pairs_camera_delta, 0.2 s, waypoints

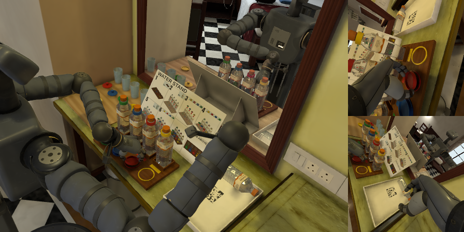R 129 135 904, -8 78 62, 18 -60 78, 24, tips 15 20 124, 15 74 126, 6 44 74, -10 40 66, -22 39 60. L -176 176 1243, -11 55 83, -99 1 -14, 47, tips 15 -16 124, 23 -81 126, 6 -76 125, -10 -43 56, -22 -42 51. Base. Camera 966, 7 -78 -62

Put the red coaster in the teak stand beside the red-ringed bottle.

R: position x=-1 y=-1 z=+0 grip=+1 thumb thumb_x=+0 thumb_y=+1 thumb_z=+0 index index_x=+0 index_y=+0 index_z=-1 middle middle_x=+0 middle_y=+0 middle_z=+0 ring ring_x=+0 ring_y=+0 ring_z=+0 little little_x=+0 little_y=+0 little_z=+0 | L: position x=-1 y=+1 z=+2 grip=-14 thumb thumb_x=+1 thumb_y=-13 thumb_z=-2 index index_x=+0 index_y=+9 index_z=-1 middle middle_x=+0 middle_y=+2 middle_z=+0 ring ring_x=+0 ring_y=+0 ring_z=+0 little little_x=+0 little_y=+0 little_z=+0 | base forward=+0 left=+0 turn_left=+0.0
